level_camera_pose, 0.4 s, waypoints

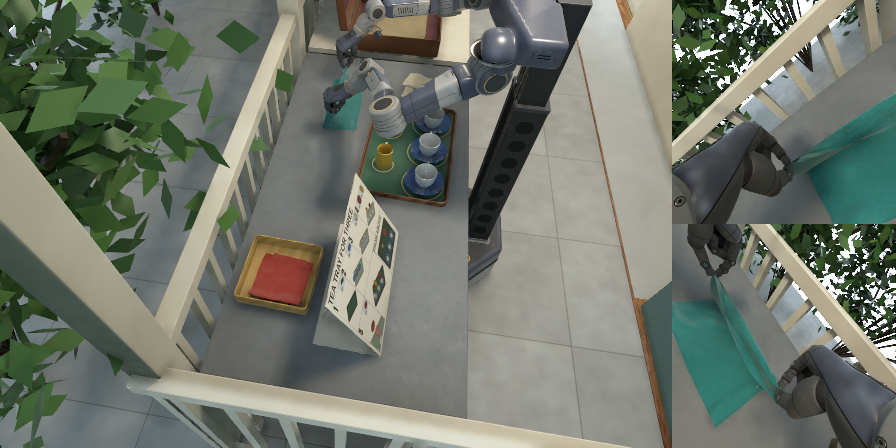R 39 1177 1605, -3 100 -2, -94 -4 -34, 0, tips 16 40 123, 17 55 124, 7 45 63, -10 43 56, -22 42 51. L -12 1178 1335, -9 100 0, 98 9 -16, 0, tips 16 -39 123, 16 -55 124, 7 -45 63, -10 -43 56, -22 -42 51. Base. Camera 1270, 0 82 57, 100 0 0
R510794651497600498406496466000t500500500i500500500m500500500r500500500l500500500 L497795584491600500598509484000t500500500i500500500m500500500r500500500l500500500 B500500500

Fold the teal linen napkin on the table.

R500792653495600498406495466000t500505498i500495498m500500501l501500501 L487792585490599500598510484000t500496499i501504498
